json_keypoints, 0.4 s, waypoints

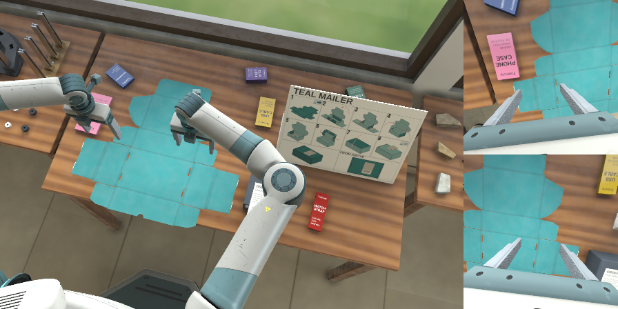R 654 -68 123, -1 4 -100, 0 -100 -4, 101. L 622 243 130, -2 -4 -100, 0 -100 4, 101. Base. Camera 175 -322 1368, 36 10 -93, 25 -97 0
{"right": {"points": [654.6, -72.6, 242.7, 653.8, -7.3, 125.2, 653.9, -128.2, 120.3]}, "left": {"points": [624.1, 247.7, 249.4, 622.0, 182.3, 131.9, 621.8, 303.6, 127.1]}, "base": [0.0, 0.0, 0.000]}

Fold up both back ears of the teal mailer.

{"right": {"points": [670.3, -91.3, 168.1, 670.2, -27.3, 51.2, 670.3, -143.1, 45.3]}, "left": {"points": [669.0, 217.9, 168.1, 669.2, 153.5, 51.3, 669.1, 269.7, 45.2]}, "base": [-0.1, 0.0, 0.001]}
